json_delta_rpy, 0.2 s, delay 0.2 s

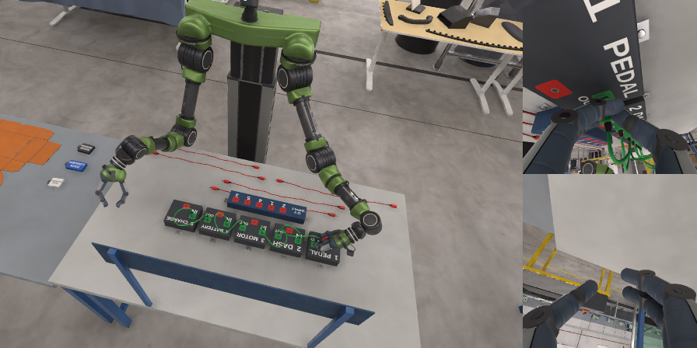R 709 -358 163, 68 11 -72, -43 86 -28, 27, tips 0 -23 146, 12 21 147, -12 21 146. L 623 467 73, -8 -60 -79, 91 -37 19, 0, tips 0 9 143, 12 7 140, -12 -15 147. Base. Camera 1242 272 1203, -63 -8 -78, -22 97 8

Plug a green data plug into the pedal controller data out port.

{"left": {"position": {"x": 0.2, "y": 0.0, "z": 6.3}, "rotation": {"roll": 0.1, "pitch": 0.1, "yaw": 0.2}, "thumb": {"thumb_x": 0.0, "thumb_y": 24.4, "thumb_z": 16.5}, "index": {"index_x": 0.0, "index_y": -10.4, "index_z": 6.4}, "middle": {"middle_x": 0.0, "middle_y": -26.2, "middle_z": 14.1}}}
